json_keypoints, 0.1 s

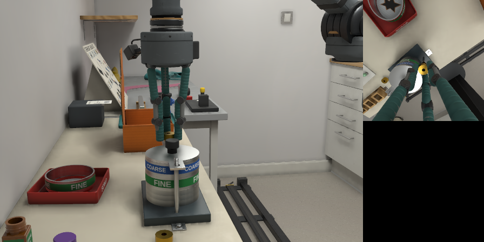R 598 -11 122, 0 1 -100, 5 -100 -1, 27. Camera 663 745 325, -12 -97 -23, -99 12 -1
{"arm": {"points": [597.6, -12.2, 241.5, 596.7, 12.3, 121.7, 599.1, -34.2, 121.3]}}

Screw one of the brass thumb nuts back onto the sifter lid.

{"arm": {"points": [597.8, -12.5, 241.5, 590.1, 18.1, 121.8, 605.7, -40.4, 121.2]}}
